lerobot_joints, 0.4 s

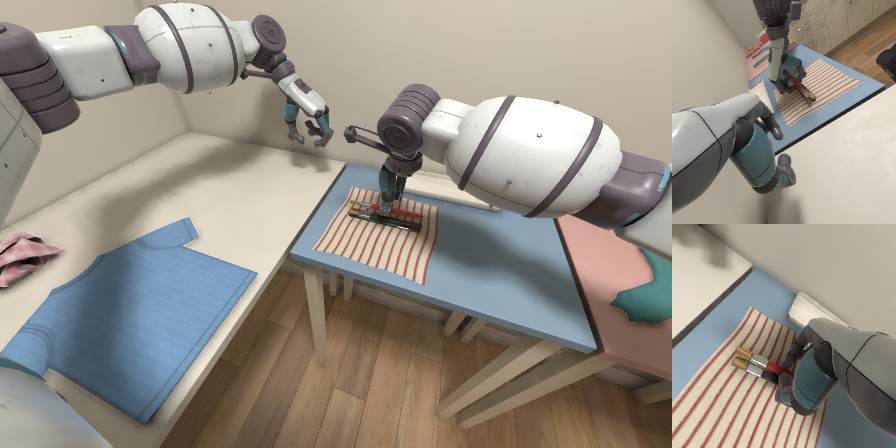R joints 119 17 -84 98 63 -91 76, 726 131 32, -26 -3 -96, 96 5 -26, 1, tips 24 42 133, 27 71 135, 9 55 79. L joints -42 124 75 73 133 -77 -76, 808 390 112, 0 0 -100, -6 100 0, 15, tips 24 -33 134, 25 -83 135, 9 -54 93. Torso joints 287. Base. Camera 250 36 440, 65 32 -69, 44 -90 0
{"right_j1.pos": 119.3, "right_j2.pos": 17.0, "right_j3.pos": -84.2, "right_j4.pos": 97.6, "right_j5.pos": 62.9, "right_j6.pos": -90.5, "right_j7.pos": 76.0, "right_grip.pos": 1, "right_thumb_x.pos": 23.7, "right_thumb_y.pos": 41.6, "right_thumb_z.pos": 132.9, "right_index_x.pos": 27.0, "right_index_y.pos": 70.9, "right_index_z.pos": 135.5, "right_middle_x.pos": 8.8, "right_middle_y.pos": 55.4, "right_middle_z.pos": 79.0, "left_j1.pos": -42.1, "left_j2.pos": 123.8, "left_j3.pos": 75.4, "left_j4.pos": 72.6, "left_j5.pos": 133.4, "left_j6.pos": -77.1, "left_j7.pos": -75.9, "left_grip.pos": 13, "left_thumb_x.pos": 24.3, "left_thumb_y.pos": -32.9, "left_thumb_z.pos": 133.5, "left_index_x.pos": 25.5, "left_index_y.pos": -83.5, "left_index_z.pos": 135.3, "left_middle_x.pos": 8.9, "left_middle_y.pos": -54.0, "left_middle_z.pos": 92.6, "t1.pos": 287.0, "forward.pos": 0.0, "left.pos": 0.0, "turn_left.pos": 0.0}

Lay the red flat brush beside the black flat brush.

{"right_j1.pos": 119.0, "right_j2.pos": 16.9, "right_j3.pos": -84.4, "right_j4.pos": 97.5, "right_j5.pos": 62.6, "right_j6.pos": -90.3, "right_j7.pos": 76.0, "right_grip.pos": 0, "right_thumb_x.pos": 24.4, "right_thumb_y.pos": 47.3, "right_thumb_z.pos": 130.9, "right_index_x.pos": 28.0, "right_index_y.pos": 65.0, "right_index_z.pos": 132.5, "right_middle_x.pos": 8.8, "right_middle_y.pos": 54.6, "right_middle_z.pos": 79.7, "left_j1.pos": -42.1, "left_j2.pos": 123.9, "left_j3.pos": 75.4, "left_j4.pos": 72.5, "left_j5.pos": 133.4, "left_j6.pos": -77.1, "left_j7.pos": -75.9, "left_grip.pos": 13, "left_thumb_x.pos": 24.3, "left_thumb_y.pos": -32.8, "left_thumb_z.pos": 133.5, "left_index_x.pos": 25.1, "left_index_y.pos": -83.5, "left_index_z.pos": 135.3, "left_middle_x.pos": 8.9, "left_middle_y.pos": -53.9, "left_middle_z.pos": 92.6, "t1.pos": 287.0, "forward.pos": 0.0, "left.pos": 0.1, "turn_left.pos": 0.0}
